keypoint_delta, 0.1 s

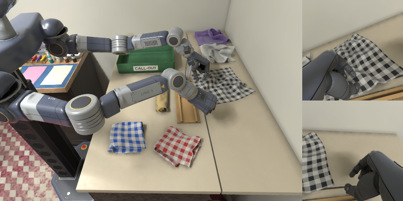R 192 576 552, 18 89 41, 89 3 -45, 8, tips 15 31 124, 15 63 125, 6 44 74, -10 40 66, -21 39 60. L 203 573 731, 4 96 -27, -99 1 -11, 5, tips 15 -32 124, 16 -61 125, 7 -44 74, -10 -41 66, -21 -39 60. Base. Camera 641, -5 70 72, 100 7 0

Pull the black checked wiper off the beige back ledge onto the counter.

R504504513498498505506498501t500500500i500501500m500500500r500500500l501500500 L502498520499502509490502505t500500500i500499500m500500500r500500500l500500499 B500500500
